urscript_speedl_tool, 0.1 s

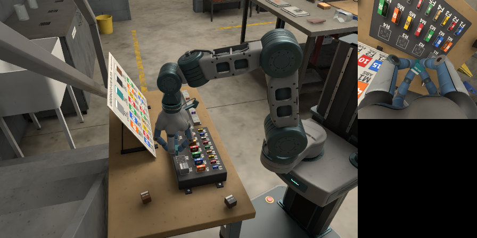R -47 625 641, -2 100 -3, -10 -3 -99, 21, tips 0 -20 156, 20 0 157, 0 21 157, -20 0 157. Base. Camera 745, -3 62 79, 100 5 0

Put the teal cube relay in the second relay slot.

speedl(in_tool([0.060, -0.041, 0.028, 0.00, -0.01, -0.99]), a=5)
rq_move(245)
set_thumb([0.000, 0.000, 0.000])
set_index([-0.002, 0.000, -0.012])
set_middle([0.000, -0.012, -0.011])
set_ring([0.002, 0.000, -0.012])
set_base([0.000, 0.000, 0.00])
